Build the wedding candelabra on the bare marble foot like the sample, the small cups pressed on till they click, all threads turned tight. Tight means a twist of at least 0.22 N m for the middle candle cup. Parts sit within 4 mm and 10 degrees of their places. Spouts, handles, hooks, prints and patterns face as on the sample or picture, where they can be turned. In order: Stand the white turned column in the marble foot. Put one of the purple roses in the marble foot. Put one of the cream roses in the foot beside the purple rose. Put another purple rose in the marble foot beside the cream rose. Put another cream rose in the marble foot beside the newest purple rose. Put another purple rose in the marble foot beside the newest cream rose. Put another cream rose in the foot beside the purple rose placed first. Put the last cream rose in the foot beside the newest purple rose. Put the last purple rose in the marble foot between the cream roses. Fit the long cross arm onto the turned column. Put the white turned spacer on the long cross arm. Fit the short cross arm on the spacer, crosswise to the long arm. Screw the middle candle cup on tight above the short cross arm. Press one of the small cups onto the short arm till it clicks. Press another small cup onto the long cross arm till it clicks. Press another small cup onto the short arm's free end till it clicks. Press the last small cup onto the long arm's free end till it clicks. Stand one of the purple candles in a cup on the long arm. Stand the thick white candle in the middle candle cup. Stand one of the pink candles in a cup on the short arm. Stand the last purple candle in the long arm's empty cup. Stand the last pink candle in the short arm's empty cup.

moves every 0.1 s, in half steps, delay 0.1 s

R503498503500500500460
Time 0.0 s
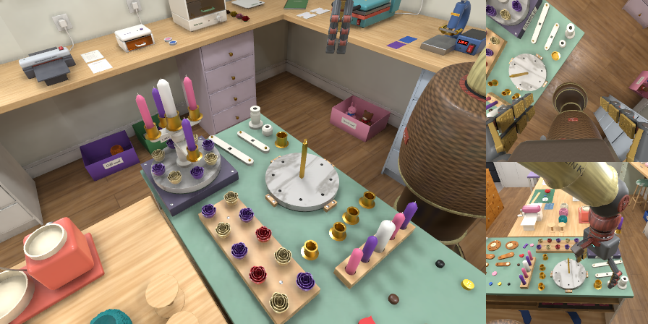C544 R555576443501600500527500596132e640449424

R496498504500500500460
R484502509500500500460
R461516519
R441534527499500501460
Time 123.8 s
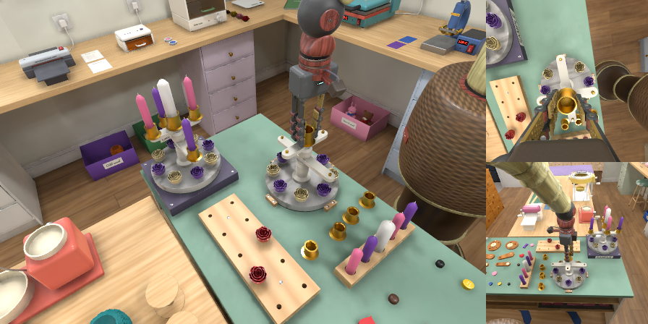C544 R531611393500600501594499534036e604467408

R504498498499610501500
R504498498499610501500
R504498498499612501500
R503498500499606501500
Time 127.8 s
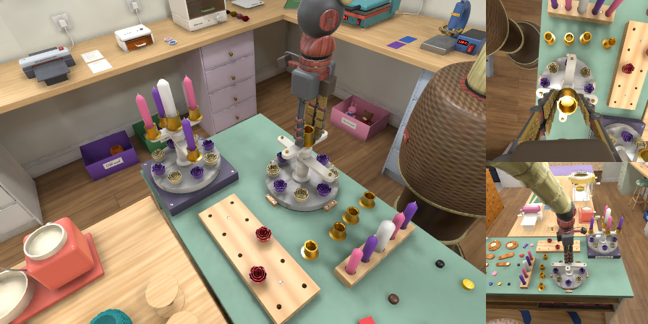C544 R531611393501600500438500422047e604467408

R503496500500416500500
R503496500499444501500
R501496501499472501500
hold
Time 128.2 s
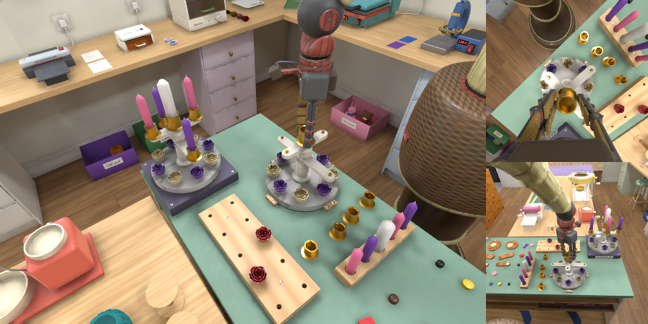C544 R531611393500600500496500400047e604467408

hold
hold
R504498501500506500479
R504498501500514500500
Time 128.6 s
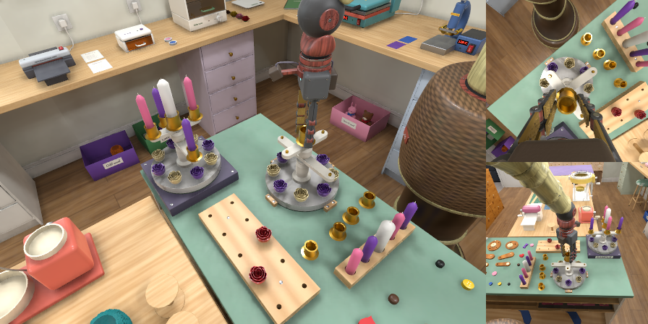C544 R531611393500600500499500400047e604467409

R503496503500532500500
R501496501500552500500
R501496501500576500500
R501496501500598500500
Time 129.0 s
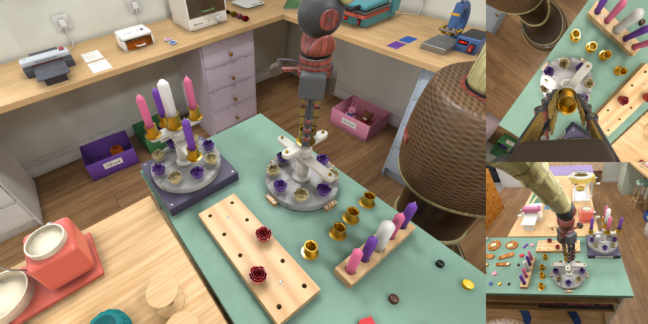C544 R531611393500600500469500405036e604467409

R503496503500608500500
R503496503500612500500
R503496503500612500500
R503496503500610500500
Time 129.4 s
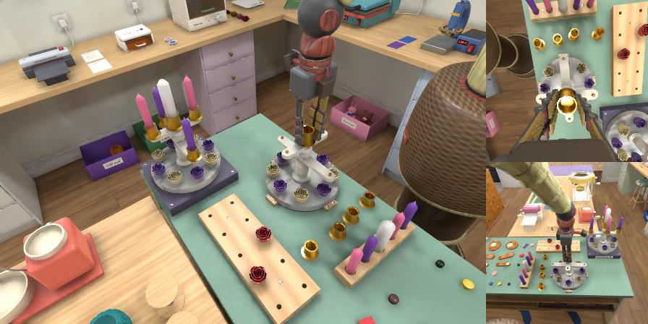C544 R531611393500600500410500457036e604467409

R503496503500610500500
R506496503500612500500
R506496503499612501500
R506496503499610501500
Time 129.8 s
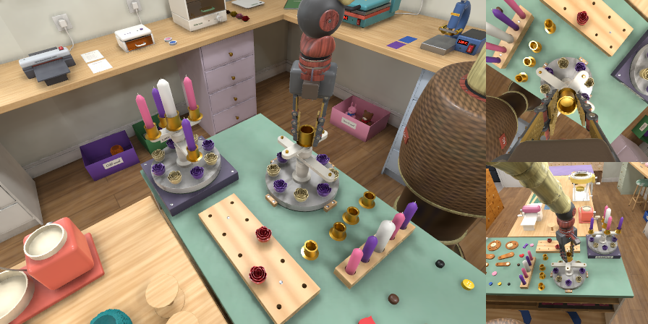C544 R530611393500600500407500538036e604467408

R506498503500610500500
R506498503500612500500
R506498503500612500500
R507498501499612499500
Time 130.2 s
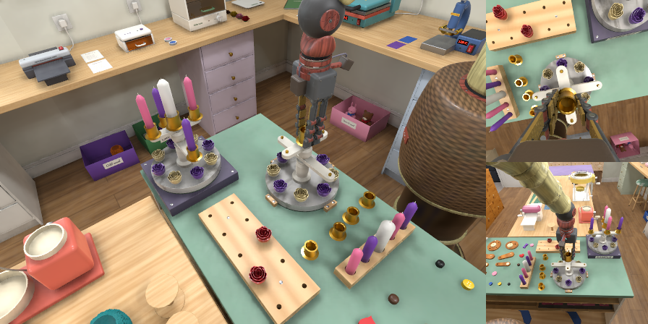C544 R530611393499600500466500594036e604467409

R507498501499610499500
R507498501499610499500
R506498500497612500500
R506498500497612500500
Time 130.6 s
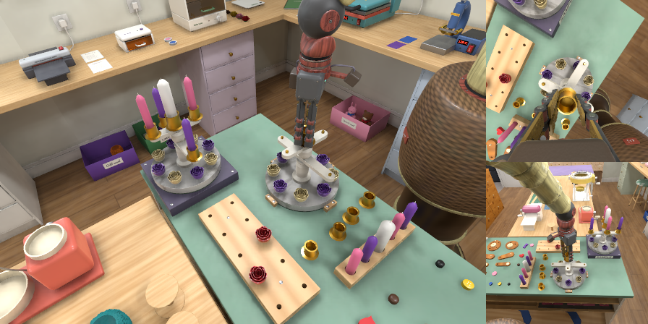C544 R530611393500600501547499588036e604467408

R506498500497610500500
R506498500497610500500
R506498500499610501500
R506498500499612501500
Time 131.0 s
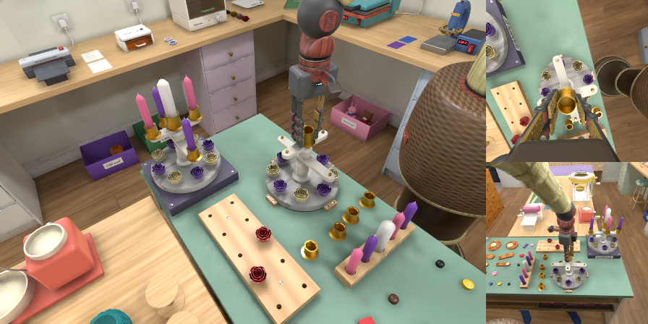C544 R531611393501600501597499524036e604467408

R504498498499612501500
R504498498499610501500
R504498498499610501500
R503498500499606501500
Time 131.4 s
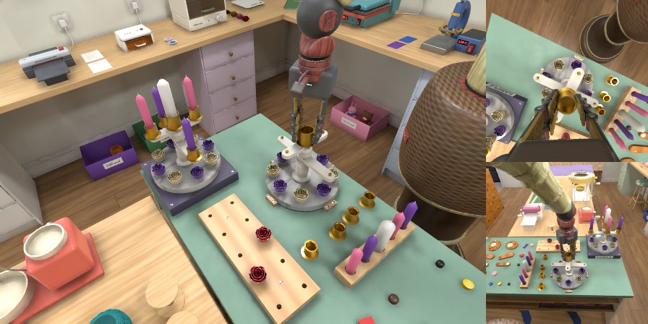C544 R531611393501600501583499444036e603468408

R503498500499584501500
R503498500499558501500
R503498500499530501500
hold
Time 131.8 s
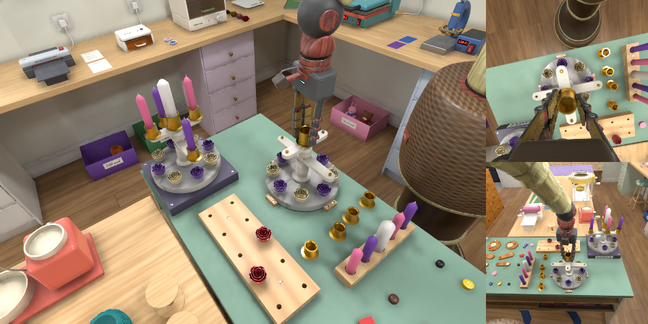C544 R531611393501600500541500409036e603468408

R503496500500500500500
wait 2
R503496500500494500511
R503496500500486500500
R503496500500468500500
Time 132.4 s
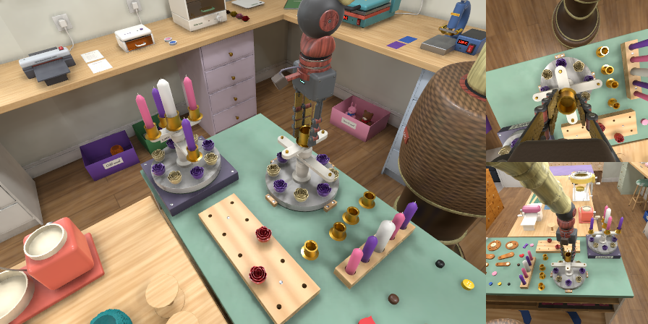C544 R531611393501600500541500409036e604468408

R503496500500448500500
R503496500501420501500
R503498503501398501500
R503498503500390500500
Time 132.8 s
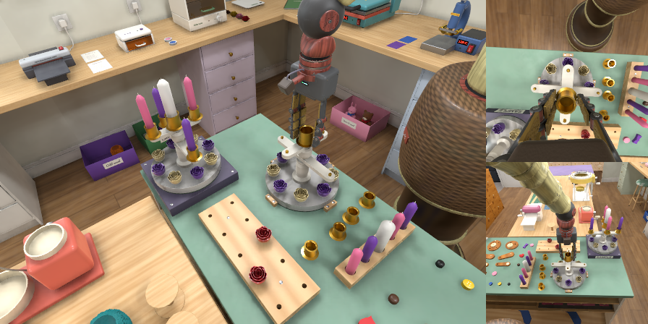C544 R531611393500600500572500431047e604467408

R503496503500390500500
R501496501500390500500
R501496501500390500500
R501496501500390500500
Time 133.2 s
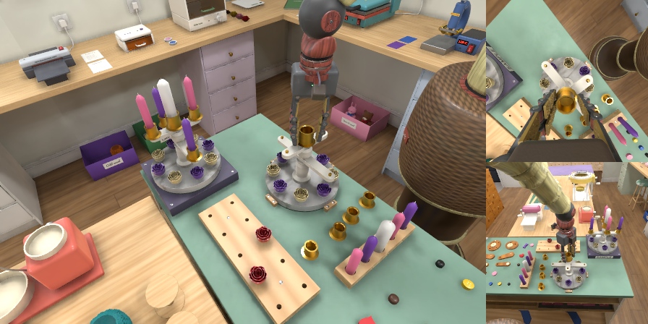C544 R531612393500600500600500507047e604467408

R503496503500388500500
R503496503500388500500
R501496501500390500500
R501496501500390500500
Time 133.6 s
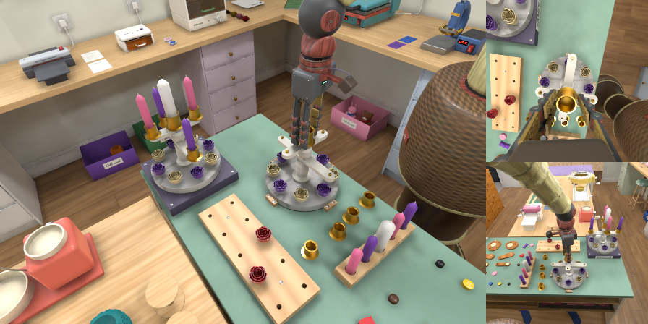C544 R531611393500600500562500579047e604467408

R503498500500390500500
R504498501501390501500
R503496503501388501500
R501496501500388500500
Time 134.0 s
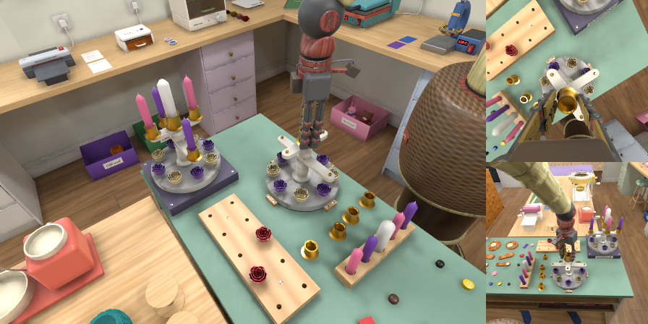C544 R531612393500600500484500599047e604467408

R501496501500390500500
R503496503500390500500
R504496501500388500500
R503496500500388500500
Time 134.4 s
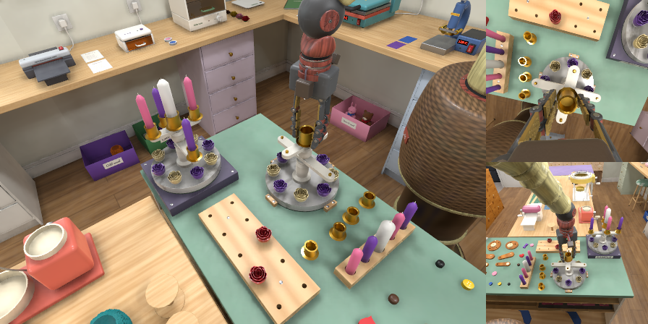C544 R531611393500600500416500554047e604467409

R501498501501390501500
R501498501501390501500
R504496501500390500500
R504496501500390500500
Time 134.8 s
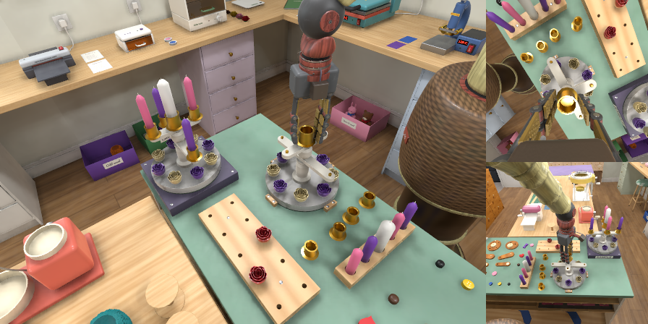C544 R531612393500600500404500473047e604468408

R503496503500388500500
R501496501500388500500
R501496501500394500500
R504496501500416500500
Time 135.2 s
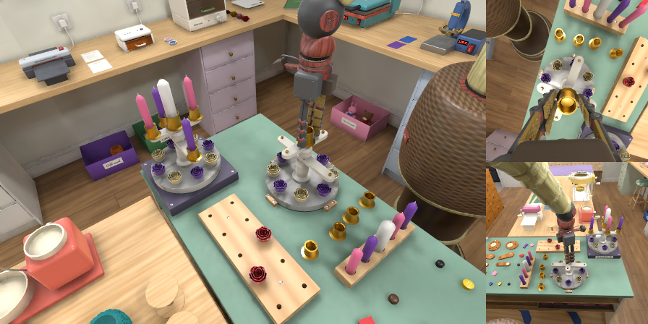C544 R531611393500600500456500410047e604468408

R504496501500444500500
R501496501499472501500
R501498501
R503498503500500500500
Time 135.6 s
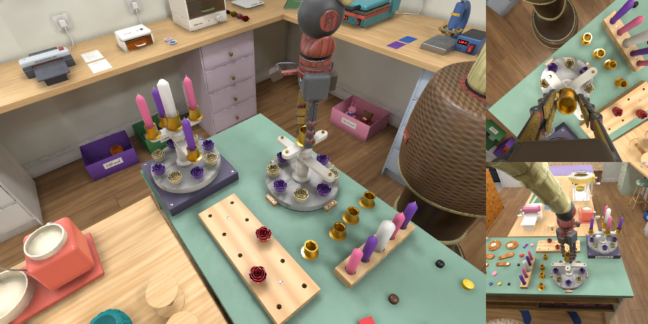C544 R531611393500600500500500400047e604468408

hold
R503496500500502500479
R503496500500506500500
R501496501500514500500
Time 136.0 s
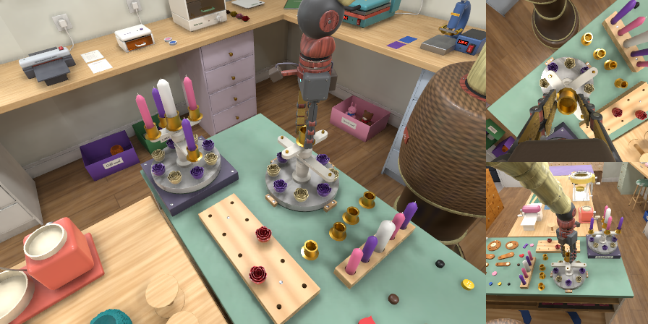C544 R531612393500600500500500400047e604468408

R503496503500530500500
R503496503500550500500
R504496501499578501500
R501496501499600501500
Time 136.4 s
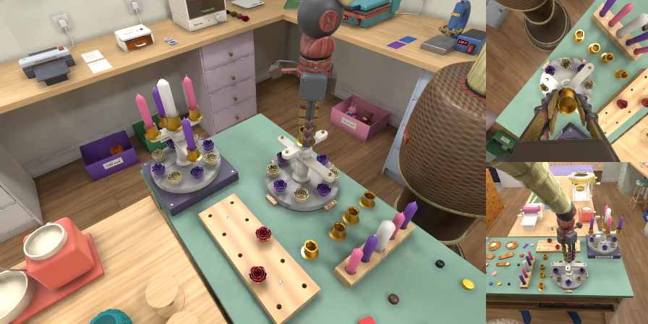C544 R531612393501600500477500403036e604468408

R503496503500608500500
R503496503500610500500
R503496503500612500500
R503496503499612499500
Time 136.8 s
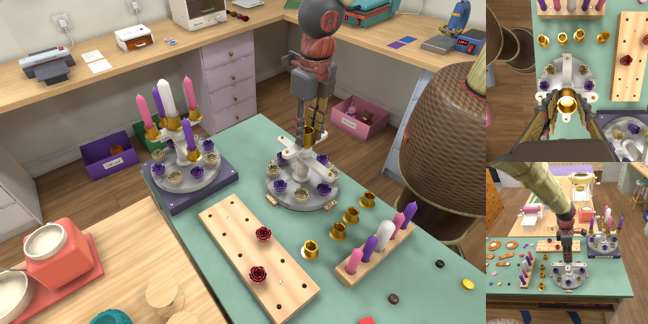C544 R531612393500600500415500447036e604467408

R503496503499610499500
R504496501500610500500
R506496503500612500500
R506496503500612500500
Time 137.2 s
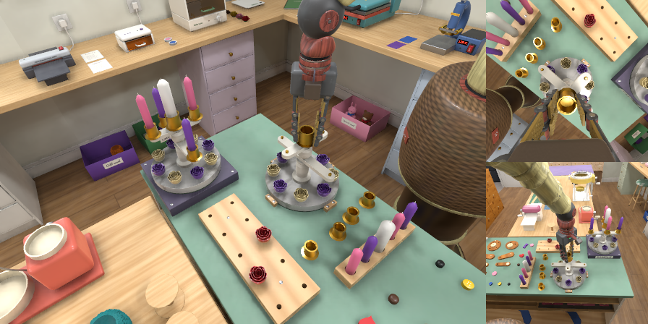C544 R530612393500600500404500528036e604468408

R506496503500610500500
R506496503500610500500
R506496503500612500500
R506496503499612499500
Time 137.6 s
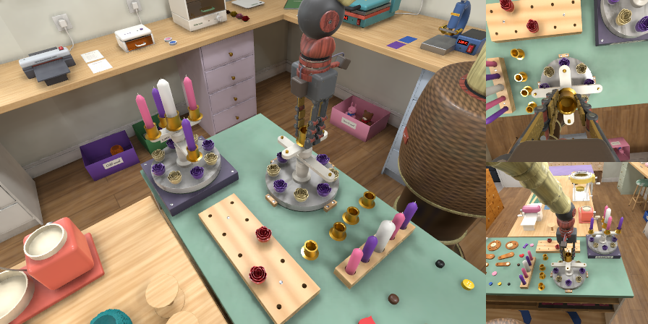C544 R530612393500600500456500590036e604467408

R507496501499610499500
R507496501497610500500
R506496500497612500500
R506496500497612500500
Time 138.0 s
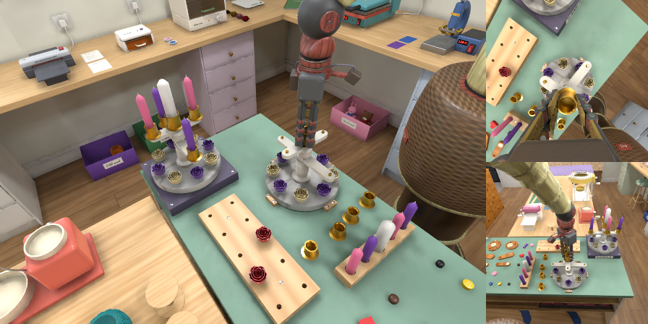C544 R530612393500600501537500593036e604467408

R506496500497610500500
R506496500497610500500
R506496500497612500500
R506496500499612501500
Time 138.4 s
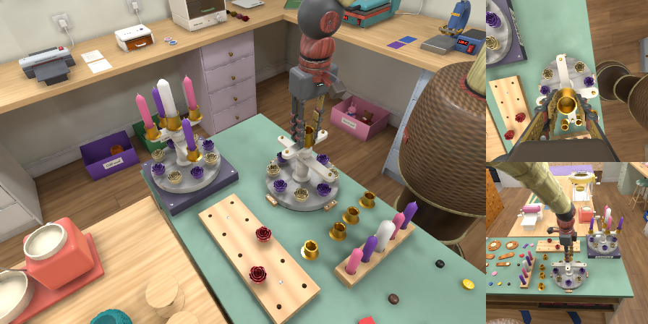C544 R531612393500600501594499534036e604468408

R504496498499610501500
R504496498499610501500
R503496500499612501500
R503496500499606501500
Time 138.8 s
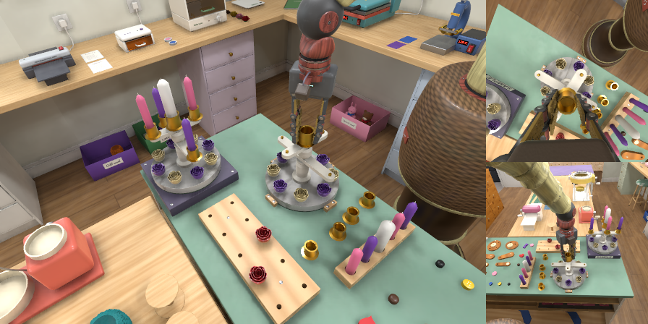C544 R531612393501600501588500453036e603468408

R503496500499584501500
R503496500499556501500
R503496500499530501500
hold
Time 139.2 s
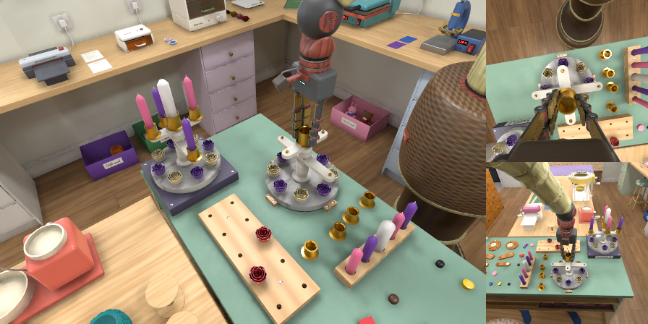C544 R531612393501600500544500410036e603468408

hold
R503496500500494500510
R503496500500484500500
R503496500500466500500
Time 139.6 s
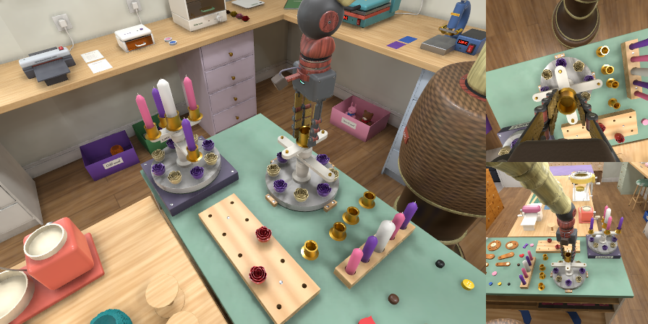C544 R531612393501600500541500409036e603468408

R503496500500448500500
R503496500500422500500
R503498503499400501500
R503498503499390501500
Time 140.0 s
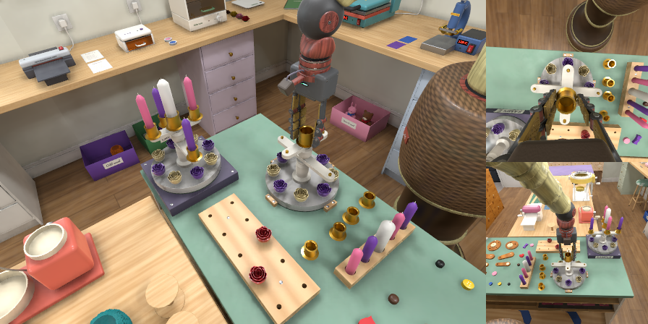C544 R531612393501600500572500431046e603468408

R503496503501390501500
R501496501501390501500
R501496501500388500500
R503496503500388500500
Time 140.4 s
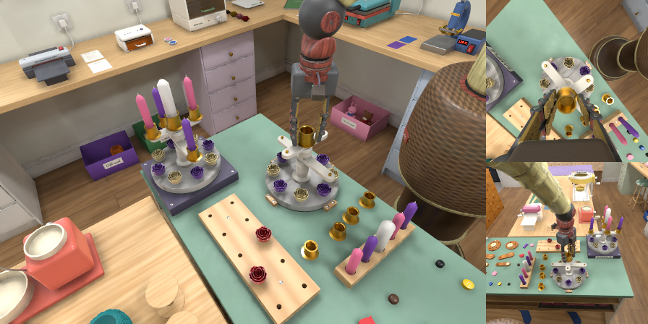C544 R531612393500600500600500507046e604468408

R503496503500390500500
R504498501500390500500
R503498500500390500500
R501496501501390501500
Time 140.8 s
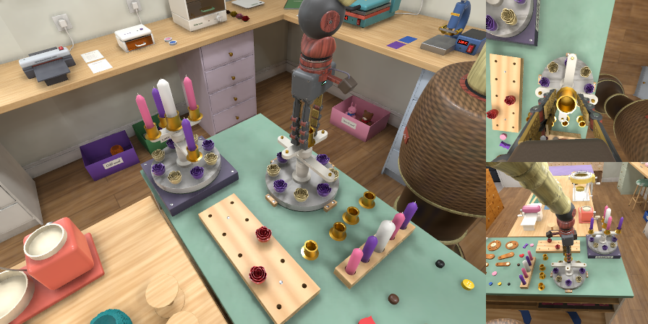C544 R531612393500600500562500579046e604468408

R501496501501388501500
R503496503500388500500
R503496503500390500500
R501496501500390500500
